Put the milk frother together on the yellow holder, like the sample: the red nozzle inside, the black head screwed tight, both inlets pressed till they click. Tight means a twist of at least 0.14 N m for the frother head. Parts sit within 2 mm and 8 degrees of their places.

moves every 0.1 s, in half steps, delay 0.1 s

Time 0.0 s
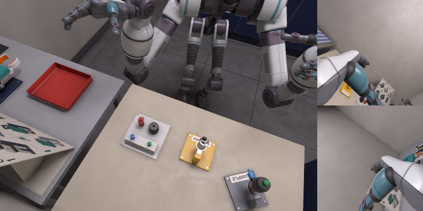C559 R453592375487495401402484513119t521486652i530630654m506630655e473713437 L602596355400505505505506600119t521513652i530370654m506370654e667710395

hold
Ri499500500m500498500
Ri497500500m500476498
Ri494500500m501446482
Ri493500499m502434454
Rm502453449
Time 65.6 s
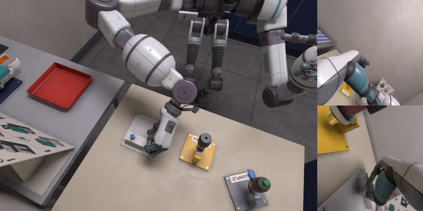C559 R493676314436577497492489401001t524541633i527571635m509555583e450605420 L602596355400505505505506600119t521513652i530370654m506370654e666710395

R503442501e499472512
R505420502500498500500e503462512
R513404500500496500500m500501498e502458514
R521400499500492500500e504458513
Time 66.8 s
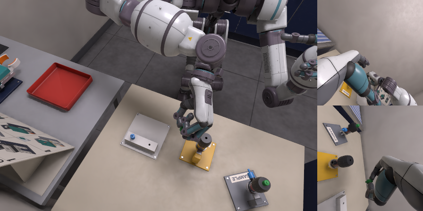C559 R525638310443577470535490407002t524541633i527571635m509556578e455592420 L601596355400505505505506600119t521513652i530370654m506370654e666710395

R590510493499462498500e514506482
R577524494501468497500
R550536494501478497500
R524542495499488498500
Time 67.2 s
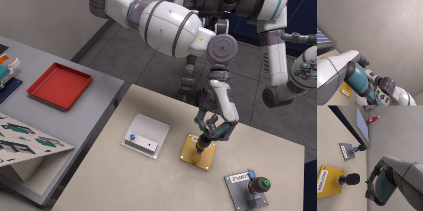C559 R541641308451577458555490417002t524541633i527571635m509556578e458594416 L602596356400505505505506600119t521513652i530370654m506370654e666710395

R505532497
hold
hold
hold
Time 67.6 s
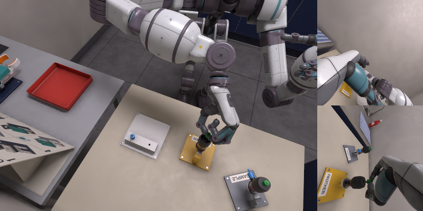C559 R542645308453577457557489418002t524541633i527571635m509556578e457597416 L601596355400505505505506600119t521513652i530370654m506370654e666710395

hold
R500502500
R498504501498500496500
R499506503497500495500
R499506503496500495500
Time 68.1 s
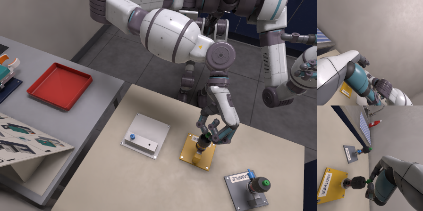C559 R542646308454577457556488418002t524541633i527571635m509556578e456598416 L602596355400505505505506600119t521513652i530370654m506370654e666710395

R500506500
R500508500
R500508500
R500506500
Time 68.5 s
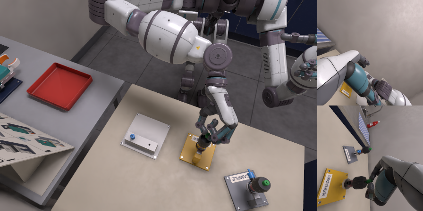C559 R542647308455577455556486419002t524541633i527571635m509556578e455599416 L602596355400505505505506600119t521513652i530370654m506370654e666710395

R500504500
hold
hold
R500500500
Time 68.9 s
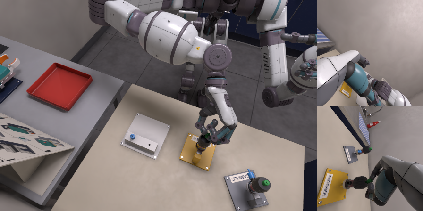C559 R542647308455577455556486419002t524541632i527571635m509556578e455599416 L602596356400505505505506600119t521513652i530370654m506370654e666710395

hold
hold
hold
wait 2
R500496500
